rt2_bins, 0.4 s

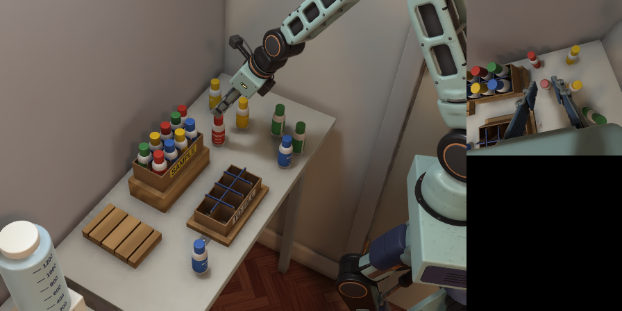R 536 -264 144, 47 -18 -86, -35 -94 1, 38. Camera 373 817 1153, 8 -67 -74, -99 -15 3

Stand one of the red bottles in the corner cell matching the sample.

0 134 127 102 128 128 128 185
